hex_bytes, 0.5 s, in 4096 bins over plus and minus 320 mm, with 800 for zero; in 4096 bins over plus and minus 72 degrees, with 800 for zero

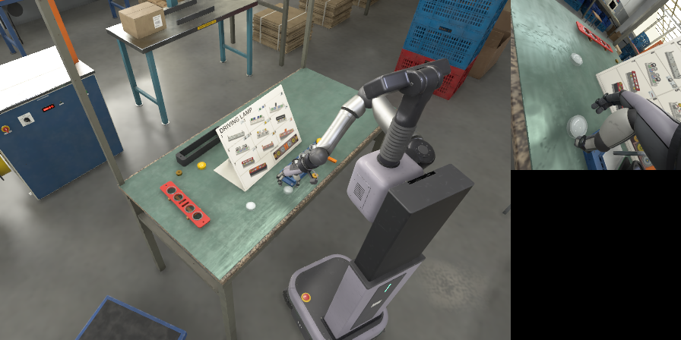R 153 1068 905, 0 100 0, -98 0 21, 53, tips 12 7 105, 20 72 105, 6 72 105, -8 34 55. Base. Camera 1915, 1 74 68, 100 -1 0

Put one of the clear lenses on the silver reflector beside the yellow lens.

7F9800807806802801582800800800800800800800800800800800800800800800
